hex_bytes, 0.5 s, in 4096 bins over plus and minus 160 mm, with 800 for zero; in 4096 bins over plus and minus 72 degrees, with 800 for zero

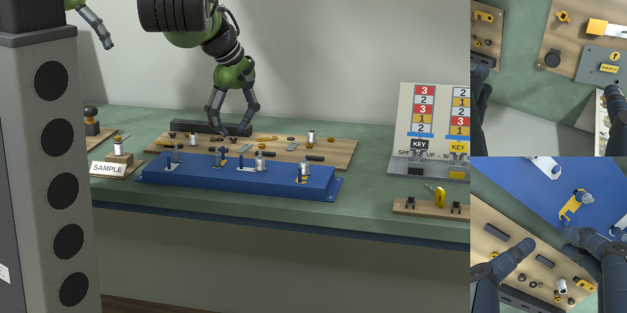R -14 470 1413, -6 100 -4, -88 -7 -46, 29, tips 0 -24 145, 12 23 147, -12 22 147. L -368 336 1613, 14 99 -2, -98 14 10, 126, tips 0 75 145, 12 -74 147, -12 -74 147. Base. Camera 552, -1 35 94, 100 1 0

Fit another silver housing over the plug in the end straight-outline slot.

2AA8D38868107F78BBC538008008008008008008008008007FB803802800800800000800800800800800800800800800800800800
